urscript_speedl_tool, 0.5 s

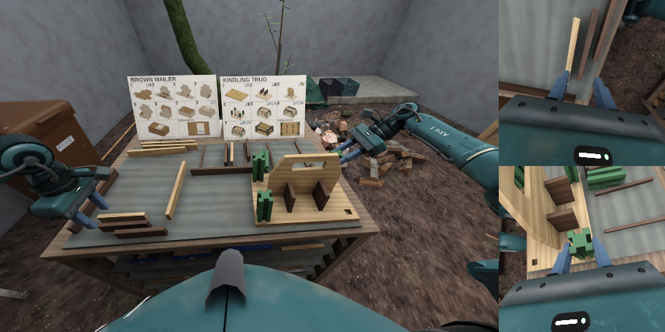R 310 369 446, -71 70 -4, -7 0 100, 38. L -402 395 234, 1 100 1, 8 1 -100, 46. Base. Head -6 43. Camera 491, 0 68 73, 100 0 0

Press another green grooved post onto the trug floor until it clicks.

speedl(in_tool([0.003, 0.000, -0.002, 0.00, 0.00, 0.00]), a=5) # right
rq_move(254) # right
speedl(in_tool([-0.001, 0.000, 0.001, -0.01, 0.00, 0.00]), a=5) # left
rq_move(149) # left
set_base([0.000, 0.000, 0.000])
set_head([0.00, 0.00])
